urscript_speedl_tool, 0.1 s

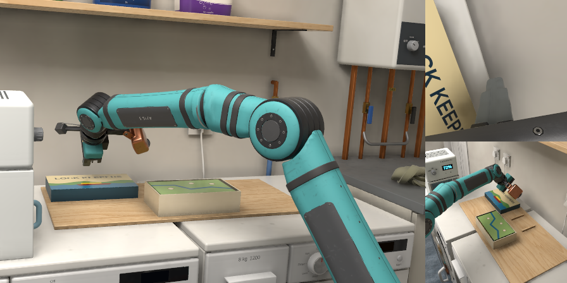R -339 352 1535, -26 73 64, -28 -69 67, 0. Base. Camera 428, 1 17 98, 100 -6 0

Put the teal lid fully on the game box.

speedl(in_tool([0.000, 0.000, 0.000, 0.00, 0.00, 0.00]), a=5)
rq_move(254)
set_base([0.000, 0.000, 0.00])
